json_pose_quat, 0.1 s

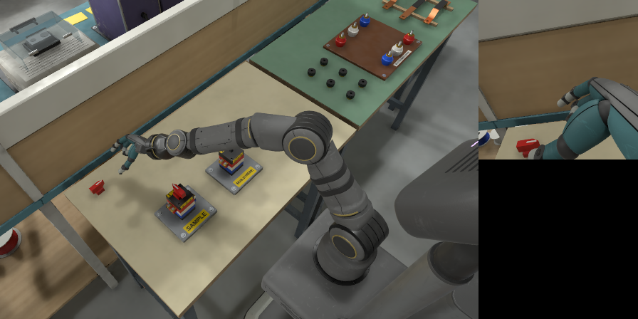R 645 253 132, 28 75 -60, 94 -35 0, 45, tips 13 0 105, 13 79 106, 5 37 62. Base. Camera 20 450 950, 39 -42 -82, -72 -69 1
{"arm": {"position": [0.645, 0.253, 0.132], "rotation": [0.257, -0.735, -0.508, -0.369], "gripper": 0.045, "thumb": [0.013, 0.000, 0.105], "index": [0.013, 0.079, 0.106], "middle": [0.005, 0.037, 0.062]}, "base": [0.000, 0.000, 0.000]}

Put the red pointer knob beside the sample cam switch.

{"arm": {"position": [0.685, 0.262, 0.087], "rotation": [0.318, -0.647, -0.604, -0.341], "gripper": 0.046}}
